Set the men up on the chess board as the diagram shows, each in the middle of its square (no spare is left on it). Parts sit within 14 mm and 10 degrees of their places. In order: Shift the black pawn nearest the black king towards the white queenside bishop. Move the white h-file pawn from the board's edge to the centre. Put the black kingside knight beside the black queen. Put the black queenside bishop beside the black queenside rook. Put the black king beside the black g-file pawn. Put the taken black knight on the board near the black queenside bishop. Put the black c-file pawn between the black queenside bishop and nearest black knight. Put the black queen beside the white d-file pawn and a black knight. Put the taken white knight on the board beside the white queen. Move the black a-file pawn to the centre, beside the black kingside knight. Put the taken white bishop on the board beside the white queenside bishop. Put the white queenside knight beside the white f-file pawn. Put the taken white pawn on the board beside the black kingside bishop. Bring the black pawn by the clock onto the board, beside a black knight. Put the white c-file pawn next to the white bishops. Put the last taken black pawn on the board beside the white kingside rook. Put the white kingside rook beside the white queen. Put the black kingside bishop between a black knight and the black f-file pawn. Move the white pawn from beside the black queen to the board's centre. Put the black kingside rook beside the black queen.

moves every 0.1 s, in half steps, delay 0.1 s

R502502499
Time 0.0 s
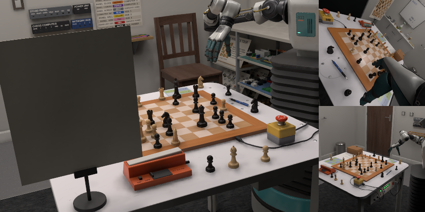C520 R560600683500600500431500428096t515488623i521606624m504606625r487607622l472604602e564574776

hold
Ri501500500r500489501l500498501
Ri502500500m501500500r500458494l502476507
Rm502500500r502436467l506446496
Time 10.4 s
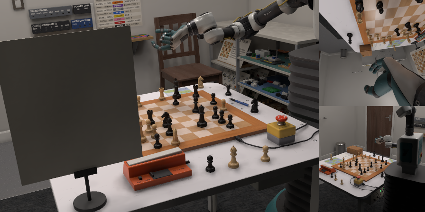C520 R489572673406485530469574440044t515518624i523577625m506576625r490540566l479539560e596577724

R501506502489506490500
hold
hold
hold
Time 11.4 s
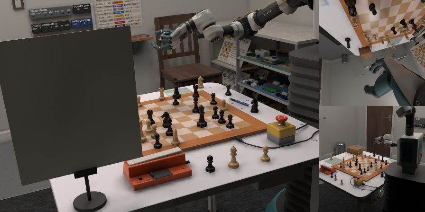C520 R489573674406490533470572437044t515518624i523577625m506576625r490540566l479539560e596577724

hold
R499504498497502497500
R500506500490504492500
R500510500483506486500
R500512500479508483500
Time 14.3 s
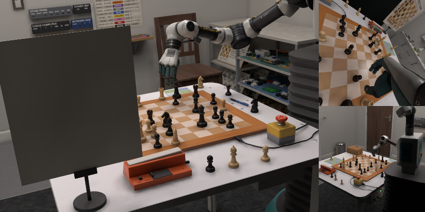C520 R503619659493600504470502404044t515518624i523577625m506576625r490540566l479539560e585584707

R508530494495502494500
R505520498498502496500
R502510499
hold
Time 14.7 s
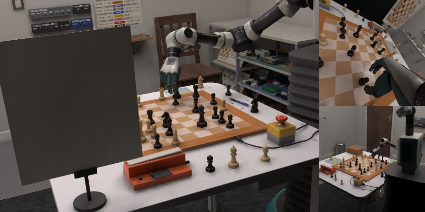C520 R505626657500600500468500405044t515518624i523577625m506576625r490540566l479539560e586587705

hold
hold
R502514499t500506500i500496500m500495500
R502526499
R502530499i500496500m500495500
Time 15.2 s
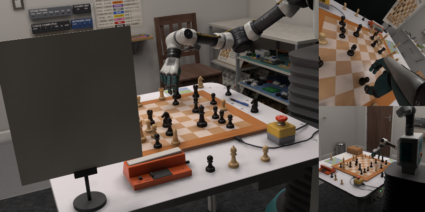C520 R505628657500600500468500405043t515518624i523576625m506576625r490540566l479539560e586587705

R501524502t500505500i500496500m500495500
R503518501t500504500i500496500m500495500
R502512499t500504500i500496500m500495500
R502508499t500504500i500496500m500495500
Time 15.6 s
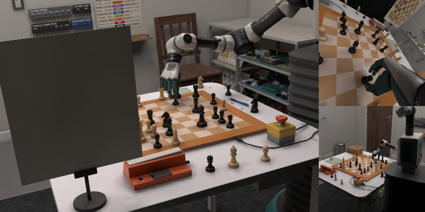C520 R505633658500600500468500405028t515526625i523570625m506568625r490540566l479539560e587590703

Rt500505500i500496500m500495500
R502502499t500505500i500496500m500495500
R502502499t500504500i500496500m500495500
Rt500505500i500496500m500495500
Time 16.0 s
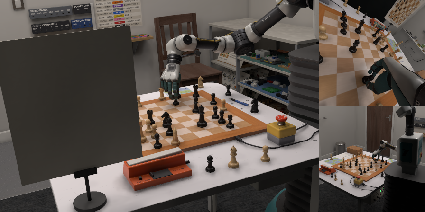C520 R505634658500600500468500405019t515531625i523566625m506563625r490540566l479539560e587590703

Rt500505500i500496500m500495500
Rt500503500i500496500
Rt500500499i500496500m500500499
R501498497i500496500
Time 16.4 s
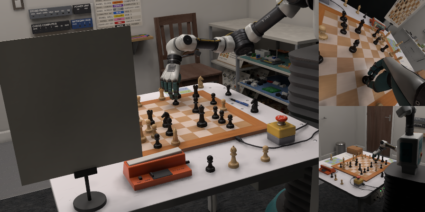C520 R505634658500600500468500405011t515533625i523561625m506559626r490540566l479539560e587590703

R501496497t500503499i500499500m500498499
R502486499t500509498i500499499m500496499r500500499
R502478499t501513497i499498499m500494499r500500497l501500497
R502478499t500510498
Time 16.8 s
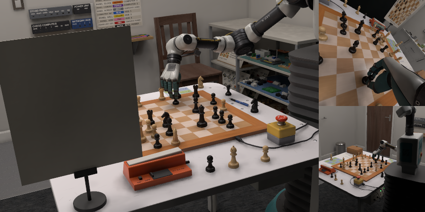C520 R505632658500600500468500405010t516534624i524560625m506559625r490540566l479539559e587589704

R502482499t500509498i499496499m500494498r500500497
R502488499i499495498m500494497r500500497l501500497
Rt500510497m500494497
Rr500500497
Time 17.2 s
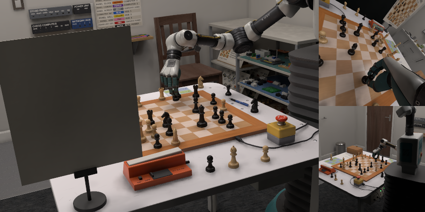C520 R505628658500600500468500405009t516535625i523560625m506558626r490540562l479539556e586588705

Rr500500497l500500498
R499502498l500500498
R487502491t500511497m500494497r500501497l500501498
R471502480t500511496
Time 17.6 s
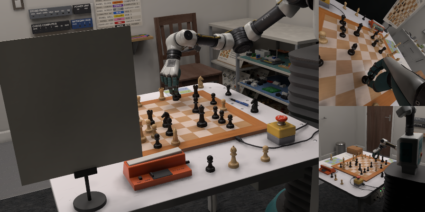C520 R505628657500600500468500405009t516535625i523560625m506558626r490540559l479539553e586588704

R460508470m499493497l500501499
R456516467t501512496i499495499r500501499l500501499
R471520474t501513496m499492496
R487522486i499494498r499501499l500501499
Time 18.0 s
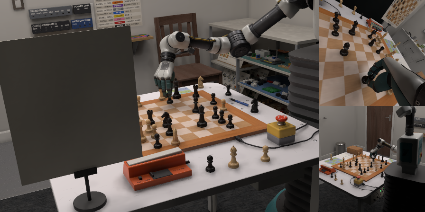C520 R496631651500600500468500405009t516535624i523560625m506558625r490541557l479541552e579589688

R498518496t500512496r499501499
R500512500m500493497
hold
hold
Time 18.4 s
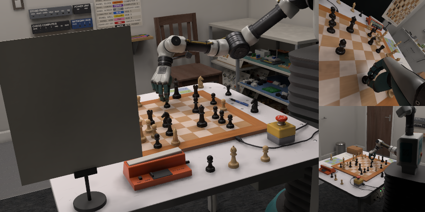C520 R495634651500600500468500405008t516535624i523559625m506557625r490542556l478542551e578590686

R502508499t500510497i500496499m500497499r500501500
Rt500503499i500499499m500500501
Rt500499500i500501500m500503501r500499500
Rt500497500i499503500m500505501r500499500
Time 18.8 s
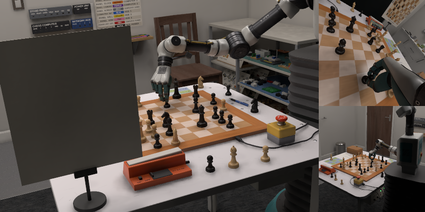C520 R495634651500600500468500405008t516535624i524560625m506555624r490542556l478542551e578590686

Rt500495500i500505500m500508501
Rt499489499i500512500m500515500r500500503l500500503
Ri500510500m500512500r500499503l500499503
Rt499494500i500504501m501507501r500499507l501498506
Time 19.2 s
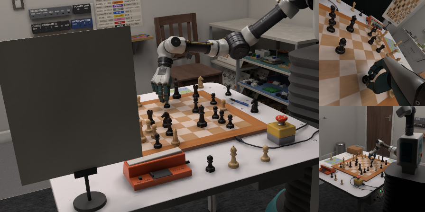C520 R495635651500600500468500405020t516529624i523565625m506563625r490541557l478541551e578590686

Rl500499504
R504500500l500500503
Rt500501500r500500502l500500502
Rr500500502
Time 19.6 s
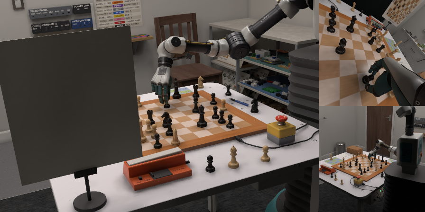C520 R495635651500600500468500405032t515523624i523570626m507570626r490540563l478540557e579590686

Rr500500502
Rl501500501
R500492500t500494500i500507500m500506500r500500501
R496478500501502502500
R482468504502506505500l500499501
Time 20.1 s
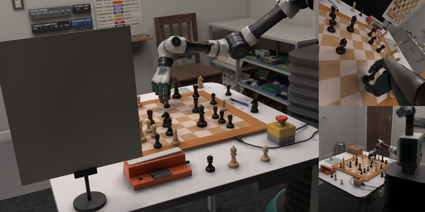C520 R495633651500600500468500405037t515521624i523573626m507573626r490540566l479540559e578590687

R461466511502514510500
R443472515504520514500
R429484519507524516500
R425494519510526517500
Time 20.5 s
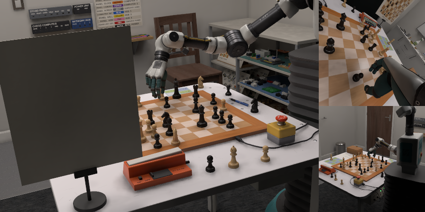C520 R485627654492600503457500410044t515518624i523576626m507576626r490540566l479539560e574586683

R422500518510528517500
R432500515509524516500
R454502510508516512500
R470500507506512508500
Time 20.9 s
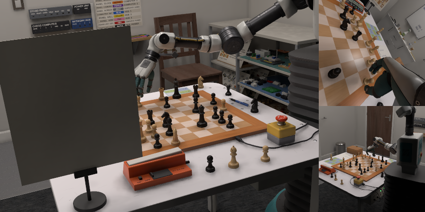C520 R469626658483598512442500419044t515518624i523576626m507576626r490540566l479539560e568579673

R482502504505508506500
R492500501
hold
R502500499
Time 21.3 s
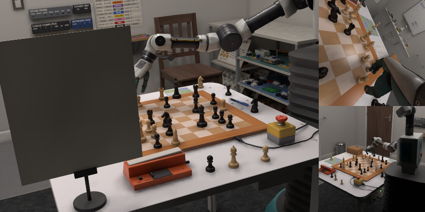C520 R465626659481597515438500422044t515518624i523576626m507576626r490540566l479539560e567578671

hold
hold
R503514501t500505500i500494500m500494500
R501528502
R502530499t500505500i500493500m500494500
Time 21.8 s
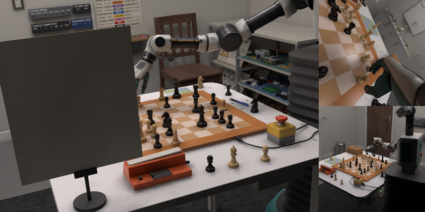C520 R465629659481597515438500422039t515520624i523574626m507573626r490540566l479539560e567578671

R502524499t500504500i500493500m500494500
R503516501t500504500i500493500m500494500
R502510499t500504500i500493500m500494500
R502506499t500504500i500493500m500494500
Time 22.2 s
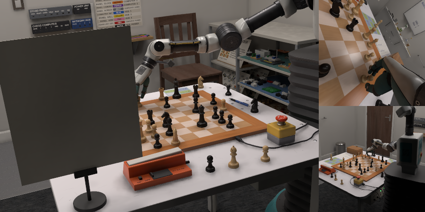C520 R465633659481597515438500422024t515525624i523564626m507565626r490540566l479539560e566576669

R502504499t500504500i500493500m500494500
R503502501t500504500i500494500m500494500
Rt500505500i500496499m500494499
Rt500505500
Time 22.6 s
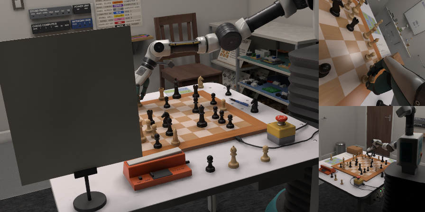C520 R465634659481597515438500422014t515529624i524558626m507559626r490540566l479539560e566576669

Rt500501499i500498499m500499499
Rt500506498i499496499m499497499r500500499l500500499
Rt501510497i499494498m499495498r500500497l501500497
R502498499t501513496i499493498m499494497
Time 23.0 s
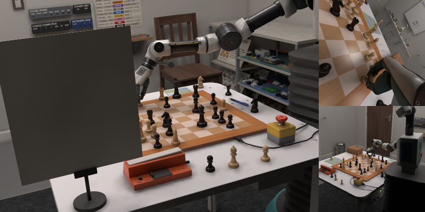C520 R465634659481597515438500422011t515530624i524556625m506557625r490540566l478539559e566576669

R502494499r500500497l501501497
R502484499t501512497i499493498r500500497l501501497
R504478500t500507499i499496499m500496499
R504478500r500500497l500500498
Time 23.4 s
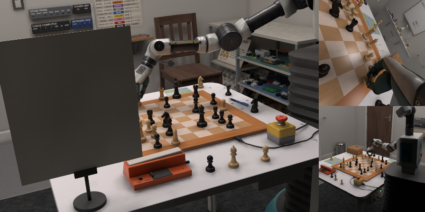C520 R465632659481597515438500422008t516532624i524554625m506556625r490540562l479540555e566577669

R502482499t500508498r500500497l500500498
R502488499l500500498
hold
R502500499r500501498l500501498
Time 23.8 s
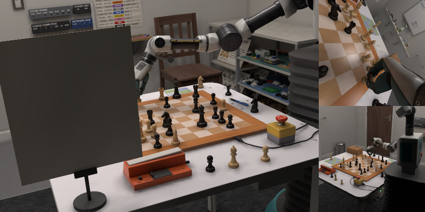C520 R465628659481597515438500422009t516532624i524555626m506556625r490540559l479540553e567577671

hold
hold
R514500483499494498500r500501499l500501499
R528500465497488497500
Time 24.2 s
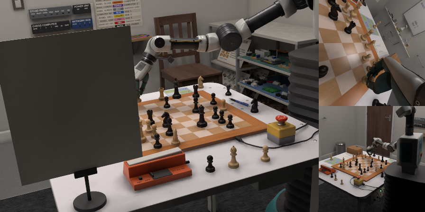C520 R465628659481597515438500421009t516532624i524555626m506556625r490541557l479541551e567577671

R541500446496480495500
R549500434496474495500i499495498r499502499
R557500423493470494500
R561500417492468493500t500510497i498495498m500495497
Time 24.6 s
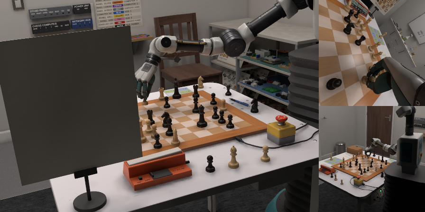C520 R474629646482598509452499412009t515532624i524554625m506556625r490542556l478542551e571584671

R562502415493468490500t500511496i498495498m500494497
R560506415493468490500t500512496i498494498
R554510425494472492500
R548514436495476494500t500509497i499495498m500495498
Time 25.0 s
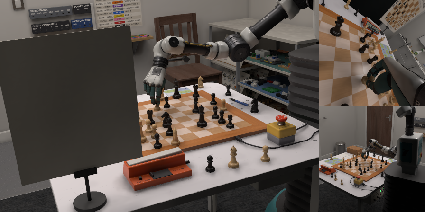C520 R487629628487599500473497404008t515532624i524554625m506556625r490543556l478542551e574589667

R533518456498482495500t500507498i499496498m500496498
R520520476498490496500
R509516487499496498500t500508498
R506512495i499496499
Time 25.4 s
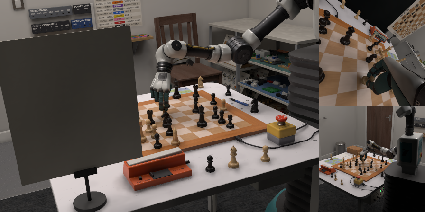C520 R493634620490599498484496401009t515532624i524554625m506556625r490543556l478542551e576591662

hold
R503504501
hold
hold
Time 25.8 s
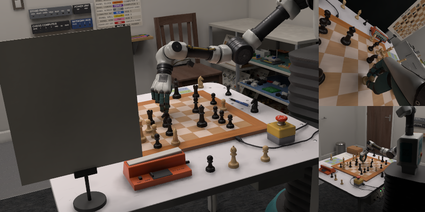C520 R493634619490599497484496401009t515532624i524555625m506556625r490543556l478542551e576591662

R500504500t500507499i499496499m500497499
R500506500t500502500i500499500m500499500
Rt500499500i500501500m500501500
Rt500497500i500503500m500503500
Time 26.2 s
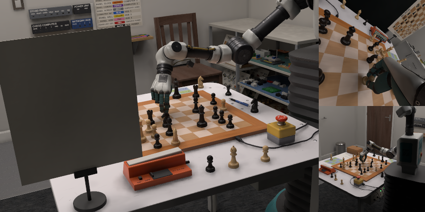C520 R493634619490599497484496401010t516531624i524555626m506557625r490543556l478542551e576591662

R503504501t500495500i500505500m500505500
Rt500489500i500515500m500514500r500498504l500499504
Rt500492500i500513499m500512500r500499504l500499503
Rt500497500i500509499m500508500r500498507l501498506
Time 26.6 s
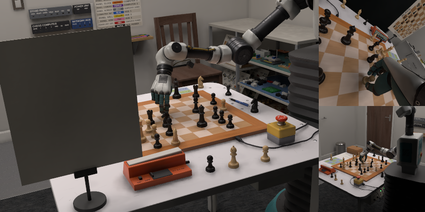C520 R493635619490600497484496401031t515522624i524568626m506569625r490541559l478541553e576591662

R502498499t500499500i500504500m500504500l500499503
R502486499t500498500i500504500m500503500r500500504
R501472497r500500502l500500502
R502456490r500500502
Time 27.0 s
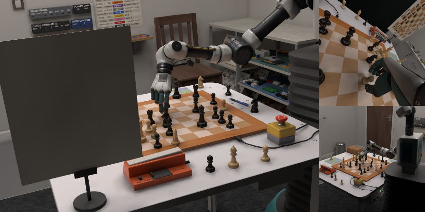C520 R493632619490600498484496401038t515520624i524573625m506573625r490541564l478540557e576590662

R502448479501498497500r500500502
R503452457502498495500r500500502l501500502
R504462437503500492500
R505480423502500490500
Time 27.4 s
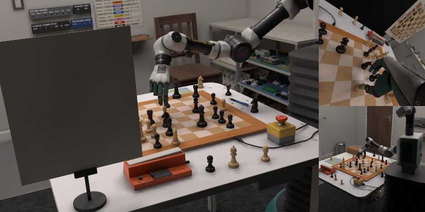C520 R493622611494600498485498401039t515520624i524574625m506573625r490541566l479539559e573586655

R502496422502500490500
R502506437
R504508461501500497500
R504510480
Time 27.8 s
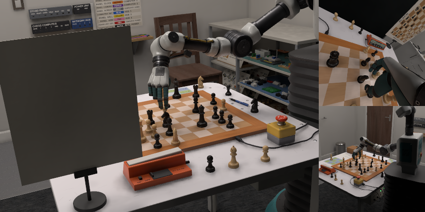C520 R494622598500600500485500401039t515520624i524574625m506573625r490541566l479539559e571579643

R502508490502500499500
R502506495
hold
R502500499
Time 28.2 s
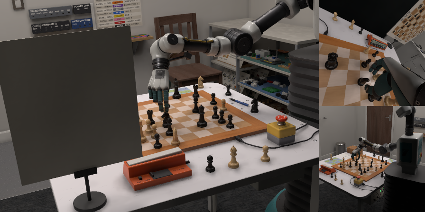C520 R494623596500600500485500401039t515520624i524574625m506573625r490541566l479539559e570577642

hold
R503504501
R503514501
R504528498
R504536498
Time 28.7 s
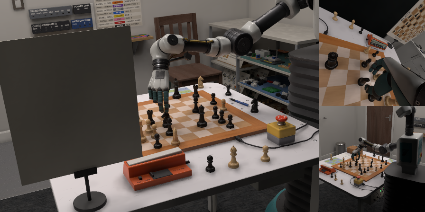C520 R494625597500600500485500401039t515520624i524574625m506573625r490541566l479539559e571577642

R504538498
R502530499
R502518499
R503508501
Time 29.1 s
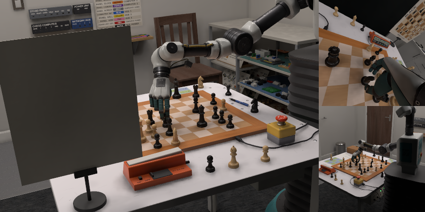C520 R494632596500600500485500401039t515520624i524574625m506573625r490541566l479539559e570577641

hold
hold
hold
Rt500505500i500496500m500495500
hold
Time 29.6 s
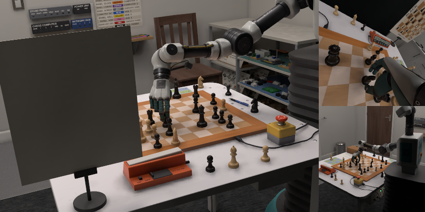C520 R494633597500600500485500401039t515520624i524574625m506573625r490541566l479539559e571577641

Rt500505500i500496500
Rt500504500i500496500m501495500
Rt500504500i500496500m501495500
Rt500504500i500496500
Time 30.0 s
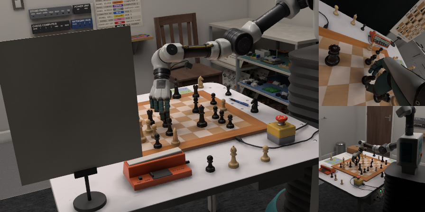C520 R494633597500600500485500401027t515526624i524568625m506567625r490541566l479539559e571577641

Rt500504500i500496500m500495500
Rt500504500i500496500m500495500
Rt500504500i500496500m500495500
Rt500504500i500496500m500495500
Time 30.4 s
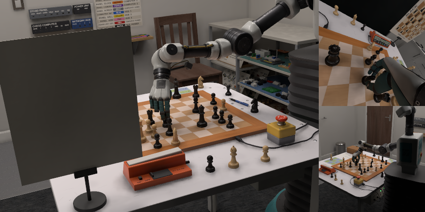C520 R494633597500600500485500401017t516530624i524563625m507561625r490541566l479539559e571577641

Rt499504500i500496500m500495500
Rt499505500i500496500m500495500
Rt499500500i500495500m499500500
R502502499i500495500
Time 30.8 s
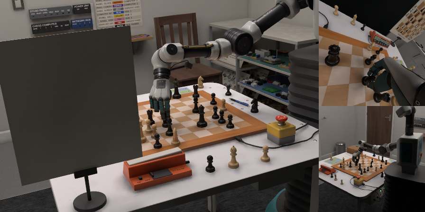C520 R494633597500600500485500401011t515532625i524558625m507558626r490541566l479539559e571577641

Ri500495500
Ri500495500m500500499
R502500499t501506499i499499500m500497499
Rt501510498i499499499m500496499r500500497l500500498
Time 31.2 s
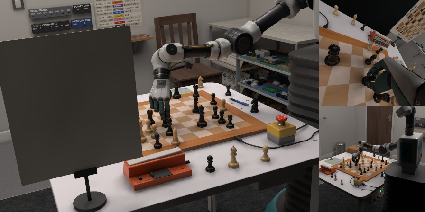C520 R494633597500600500485500401010t515531625i524554626m506558625r490541566l479539559e570577641

Rt501508498i499500499m500497499
R502496499i499497499m500497499r500500497l500500497
R502490499t500507498i499496498m500496498r500500497
R502482499i499495498r500500497l501501498
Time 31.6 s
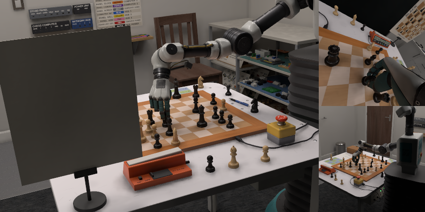C520 R494632596500600500485500401008t515534625i524556626m506558626r490541563l478539557e570577641

R503478501l501501498
R503478501i499496499r500501497l500501498
R502484499
hold
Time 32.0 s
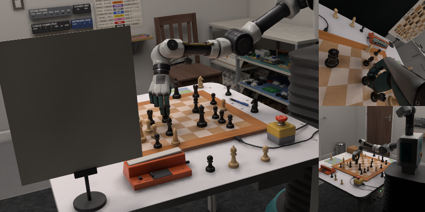C520 R494628597500600500485500401008t515534625i524555625m506558625r490541560l479541554e571578642

hold
hold
R502484499
R501466502498502501500
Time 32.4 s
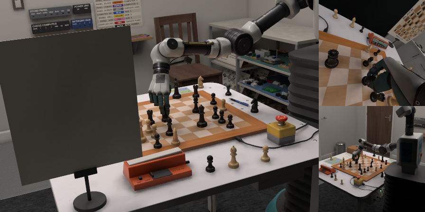C520 R494627597500600500485500401008t515534625i524555626m506558625r490542559l478541554e571577641

R498450510498510501500
R495444518500518500500
R490448526502528499500
R487454530500532500500
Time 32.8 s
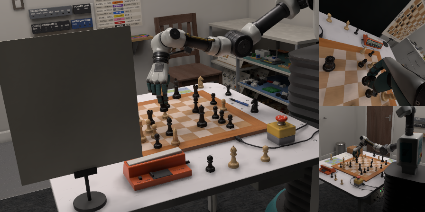C520 R492616599500600500475500403008t515534625i524555626m506558625r490542559l478541554e571579644

R490450522500522500500
R495446509500510500500l501500499
R501462502
R504488500
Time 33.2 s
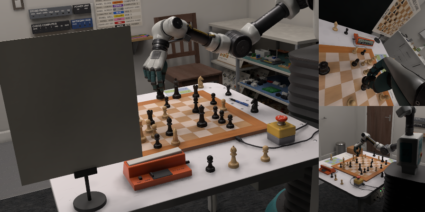C520 R490605603500600500462499408008t515534625i524555626m506558625r490541559l479541553e570580647

hold
R502500499
B499501500
B494504502
B484511507
